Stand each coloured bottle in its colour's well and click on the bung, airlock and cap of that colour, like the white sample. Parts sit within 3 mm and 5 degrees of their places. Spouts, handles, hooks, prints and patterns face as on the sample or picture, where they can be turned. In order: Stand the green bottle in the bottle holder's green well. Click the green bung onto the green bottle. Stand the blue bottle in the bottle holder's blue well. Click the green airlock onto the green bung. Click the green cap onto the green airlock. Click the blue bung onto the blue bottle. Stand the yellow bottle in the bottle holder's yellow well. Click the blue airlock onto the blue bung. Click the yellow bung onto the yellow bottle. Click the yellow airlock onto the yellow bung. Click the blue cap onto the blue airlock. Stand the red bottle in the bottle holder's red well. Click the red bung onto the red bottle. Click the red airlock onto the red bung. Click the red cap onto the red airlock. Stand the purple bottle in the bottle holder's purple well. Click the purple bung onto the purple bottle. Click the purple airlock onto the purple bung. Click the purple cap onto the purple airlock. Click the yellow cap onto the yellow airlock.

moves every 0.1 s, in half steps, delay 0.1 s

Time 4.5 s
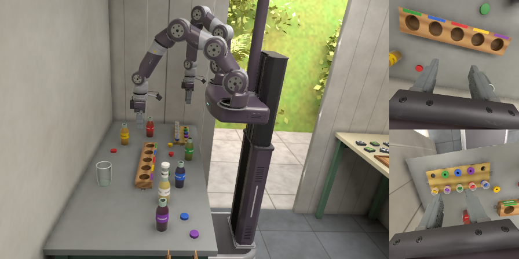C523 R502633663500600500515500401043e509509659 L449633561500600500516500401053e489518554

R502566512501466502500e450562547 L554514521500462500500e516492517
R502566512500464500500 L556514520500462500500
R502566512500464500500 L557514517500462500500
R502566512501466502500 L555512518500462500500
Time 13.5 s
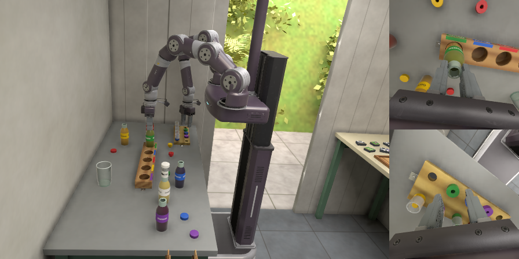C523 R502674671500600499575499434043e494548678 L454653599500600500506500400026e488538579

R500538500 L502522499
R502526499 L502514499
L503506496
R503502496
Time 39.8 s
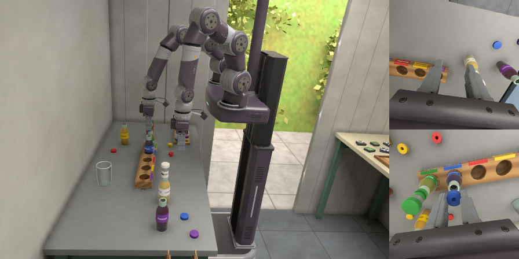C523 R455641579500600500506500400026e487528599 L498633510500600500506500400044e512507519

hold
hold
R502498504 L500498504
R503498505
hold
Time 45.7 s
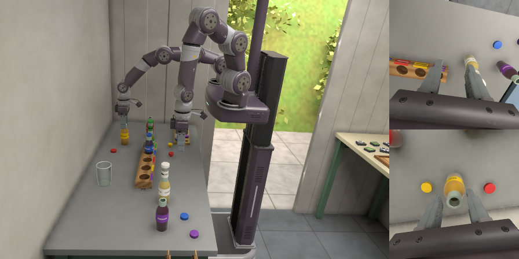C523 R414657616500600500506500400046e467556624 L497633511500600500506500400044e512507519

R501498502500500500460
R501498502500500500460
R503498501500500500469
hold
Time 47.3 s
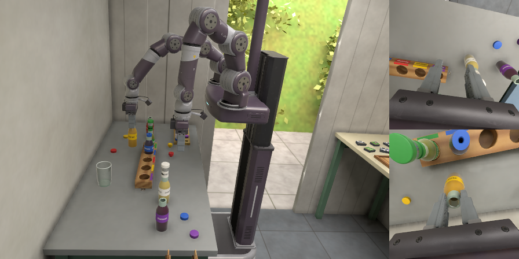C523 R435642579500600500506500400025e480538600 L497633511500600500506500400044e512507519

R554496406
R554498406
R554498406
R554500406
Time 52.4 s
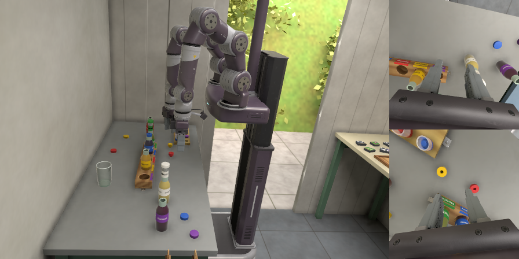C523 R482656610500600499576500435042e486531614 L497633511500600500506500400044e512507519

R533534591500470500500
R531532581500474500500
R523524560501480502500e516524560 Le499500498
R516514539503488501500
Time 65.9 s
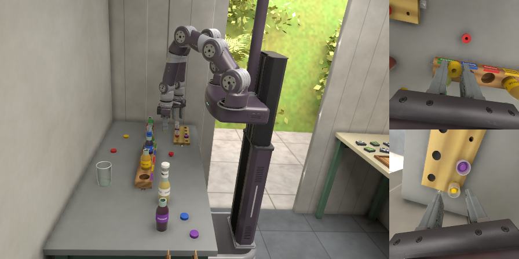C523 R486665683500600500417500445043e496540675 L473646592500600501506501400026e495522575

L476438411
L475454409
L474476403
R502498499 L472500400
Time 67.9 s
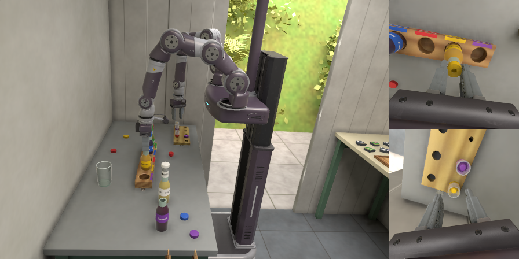C523 R486665683500600500417500445043e496540675 L457652540500600500506500400026e482530540

R501504497 L503536496
R498528496 L503538496
R496550497 L503532496
R496548497e504548498 L503516496e489524501
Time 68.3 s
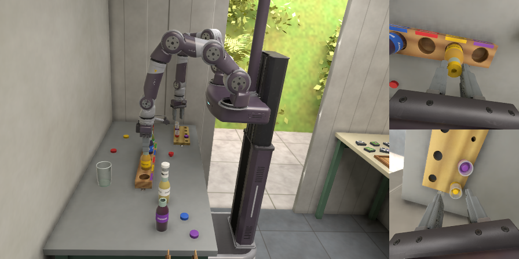C523 R487670684500600500417500445043e495546677 L457653540498600500506500400026e482531540

R496530497e510534493 L503498496e496494502
R498512496e506514494 L503494496
hold
hold
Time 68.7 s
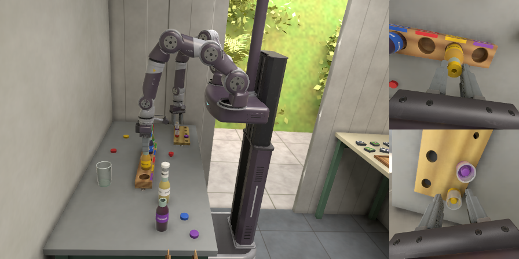C523 R486676683500600500417500445043e496551675 L457653540500600501506501400026e482530540

hold
hold
hold
hold
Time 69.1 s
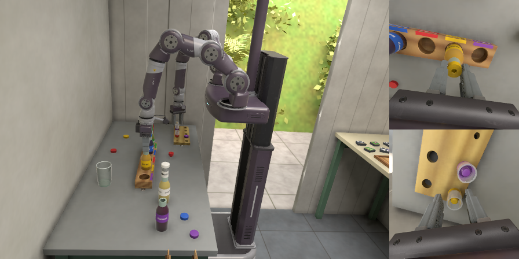C523 R486676684500600500417500445043e496550676 L457652540500600500506500400026e482529540

R503498496
hold
hold
hold
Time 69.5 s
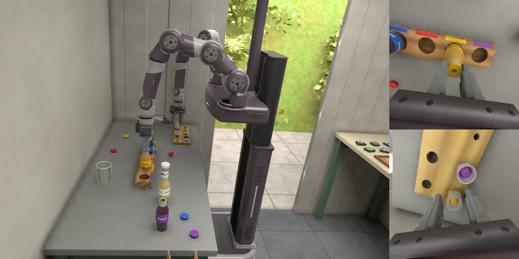C523 R487676683500600500417500445043e496550675 L457652540500600500506500400026e482529540

R502498499500500500460 L503498496500500500524
R502498499500500500460
R502498499500500500474
hold
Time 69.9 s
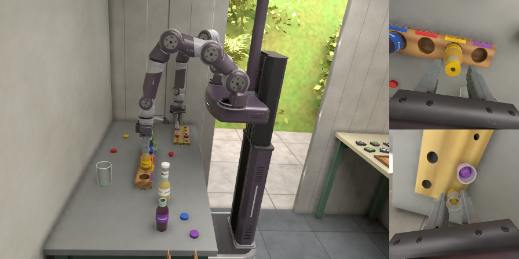C523 R487676683500600500417500445025e496550675 L457652540500600500506500400050e482529540

R502484499 L504486498
R502458499 L507466492
R499432489500498500500 L519454472
R498414474500494500500 L537456446
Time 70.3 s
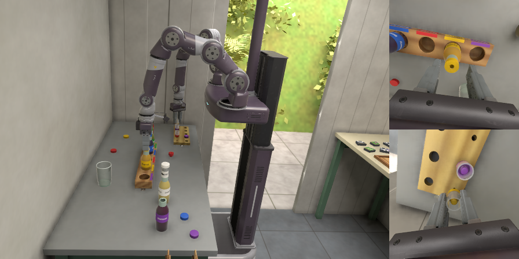C523 R486668683500600500417500444025e497543674 L459646537500600500506500400050e485524538

R493416449500490500500 L549462426
R486436422499484498500 L555464416
R481452404499480498500 L558466413
R480460398498478501500 L559468410
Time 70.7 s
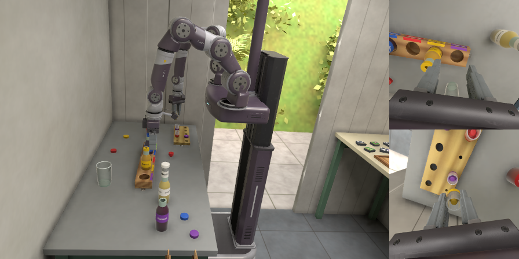C523 R483653668500600501423501436025e497529660 L470638520499600501506501400050e493515526

R481462395498478501500 L561472409
R481464395498478501500 L563482410
R481464395497478499500 L565492409
R482464394497478499500 L564496407
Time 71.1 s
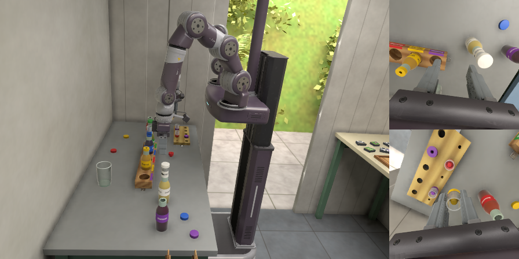C523 R479646646500600501434501424025e497522643 L483634501499600501506501400050e504511512

R480462393498478501500 L564500407
R480462393500478500500 L564500407
R480464393499478498500 L558508417
R479464396497478499500 L547524434
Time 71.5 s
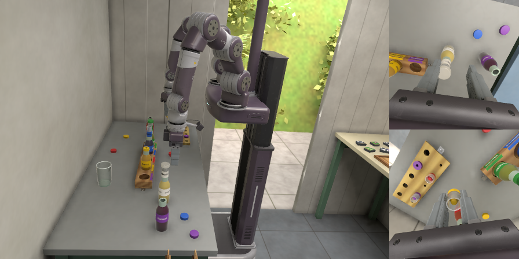C523 R475638623500600502447501415025e499516627 L496635482499600501506501400050e513512500

R479464396497476499500 L533548451
R479464396497478499500 L524576465
R479464396497478499500 L521596471
R478464394497478499500 L520604474
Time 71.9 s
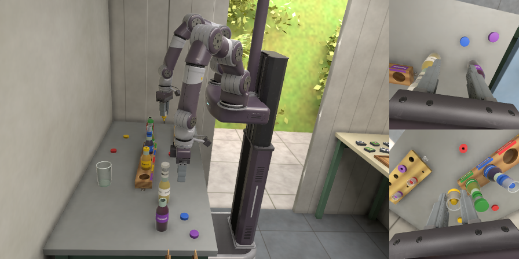C523 R470630600500600501462501407025e502514615 L501650473500600501506501400050e513526488

R480468393497478499500 L521604475
R480472393498478501500 L521602475
R480484393498476501500 L517588480
R479498391498476501500 L513566486
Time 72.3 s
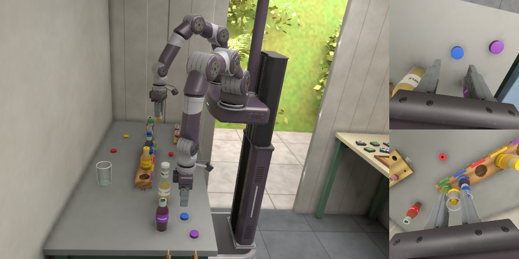C523 R465624577500600501478501402025e502516604 L505671467500600501506501400050e513545479

R480512393497476499500 L508540494
R480524393497476499500 L504516498
R479530396498478501500
R480530398498478501500
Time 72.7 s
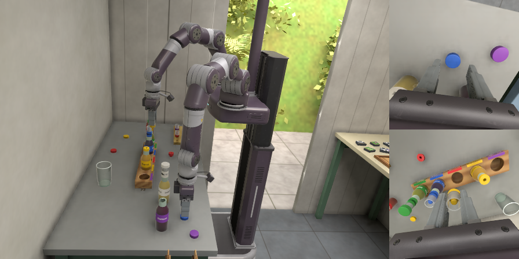C523 R461629554501600501495501400025e498528591 L506677466500600500506500400050e513551477

R484526411496480502500
R489520433496486502500
R495510460498492501500
R499504485498496501500
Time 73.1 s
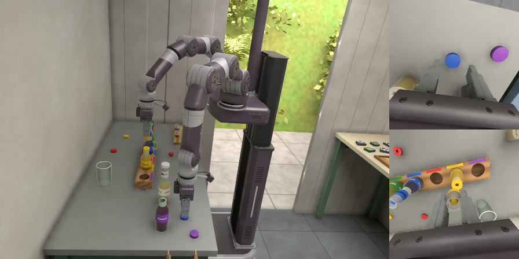C523 R458633539500600501505501400025e497539583 L506677466500600500506500400050e513551477

hold
hold
hold
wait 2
R502498504 L502496504
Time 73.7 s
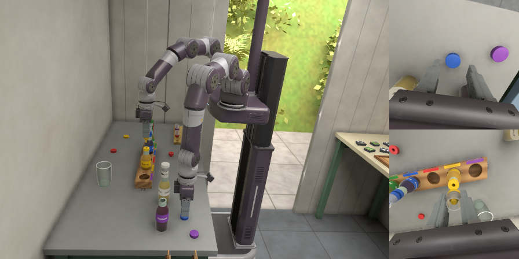C523 R458633539500600500506500400025e497540582 L506677466500600500506500400050e513551477

hold
hold
hold
R502518504
R503538505
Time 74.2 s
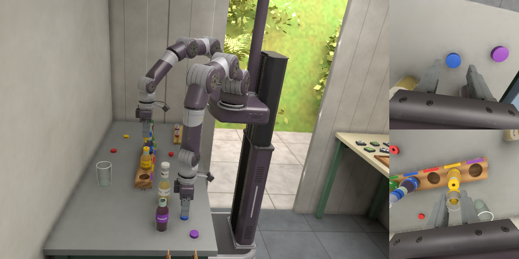C523 R458633539500600500506500400025e496541582 L506677466500600500506500400050e513550477

R502542504
R502534504 L501498502
R502530504
R502528504
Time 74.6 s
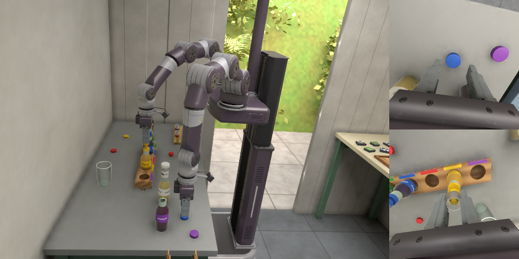C523 R458642539500600500506500400025e495546581 L506677466500600500506500400050e513550477

R502528504
R503534505 L501502502
R503536505 L499524503
R502534504 L499542503
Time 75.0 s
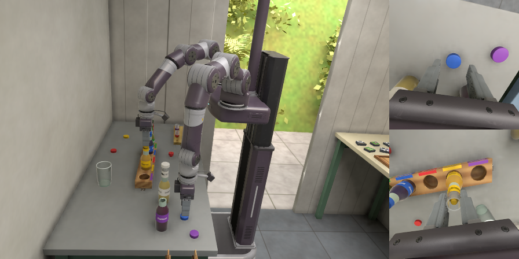C523 R457644539500600499506499400025e495548581 L506677466500600500506500400050e513553477

R504516503 L498540501
R503500505 L497528499
R503496505 L498512501
hold
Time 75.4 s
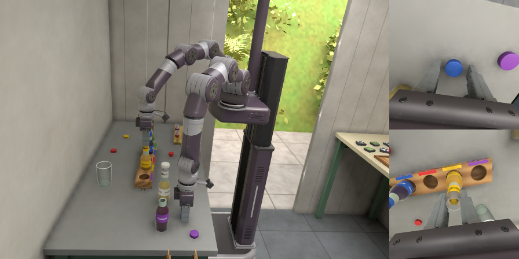C523 R457644539500600500506500400025e495547581 L506686466500600500506500400050e512559476

hold
hold
hold
hold
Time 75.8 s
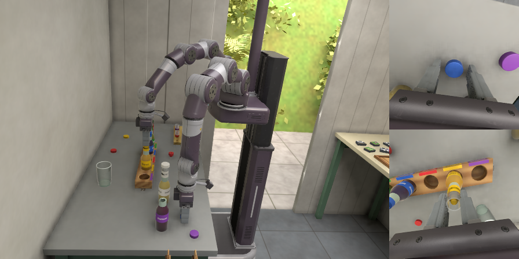C523 R458644539500600500506500400025e495547581 L506685467500600500506500400050e512559477

R501496502500500500521 L501498502500500500460
L501498502500500500460
L501498502500500500460
L501498502500500500490
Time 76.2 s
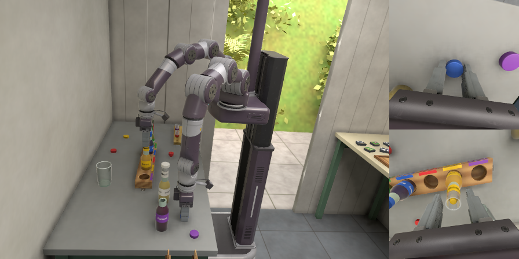C523 R457643539500600500506500400046e495546581 L506685467500600500506500400032e512559477

R502486504 L501484502500500500490
R502464504 L500458504500500500490
R502450517 L498430513
R500454538 L493408522
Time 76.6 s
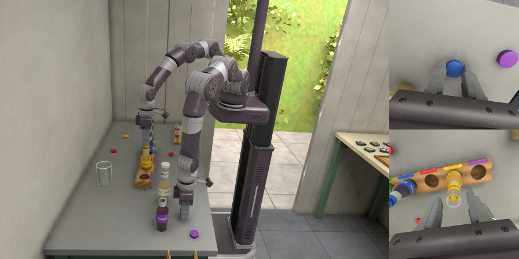C523 R457639540500600500506500400046e496541583 L506679467500600500506500400031e512551478

R495466564 L492398527
R492478588 L489396531
R492486604 L487396532
R492492608502500499500 L486396534
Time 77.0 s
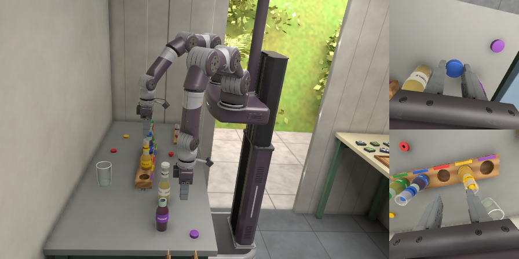C523 R456633555500600499506499400046e495530593 L503658472500600500506500400031e512530487

R492494608 L487400539
R492494608 L486406541
R492494608 L480426551
R492496608 L472456567
